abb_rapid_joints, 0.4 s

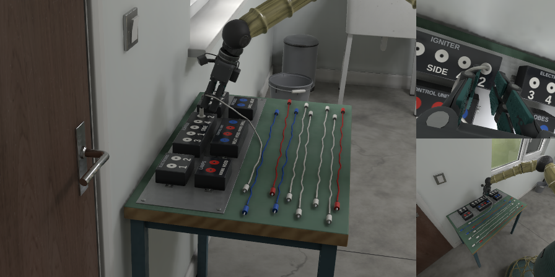R joints 124 32 35 83 -70 -51 45, 935 -315 93, 31 -8 -95, -14 -99 4, 28. Torso joints 512. Camera 845 1581 802, 5 -91 -40, -100 -6 2
MoveAbsJ [124.0,31.7,35.1,83.2,-69.9,-50.6,45.3], vmax, fine, tool0;
g_MoveTo 27.7;
Set_torso [511.6];

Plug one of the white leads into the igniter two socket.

MoveAbsJ [128.0,33.5,39.0,82.1,-61.5,-59.2,45.5], vmax, fine, tool0;
g_MoveTo 27.9;
